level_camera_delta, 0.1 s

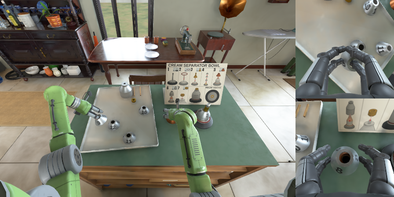R 162 628 486, -3 71 71, 100 -1 4, 70, tips 19 -43 147, 18 42 147, -18 45 146, -18 -46 146. L -302 600 454, 44 86 24, 74 -20 -64, 0, tips 18 8 146, 18 -4 146, -18 -10 145, -18 11 146. Base. Camera 693, 0 72 70, 100 0 0

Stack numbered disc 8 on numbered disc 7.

R499449500500500500501t500500500i500500500m500493499r500507500 L556498505500501504500t500496499i500504498m500501500r500499499 B500500500
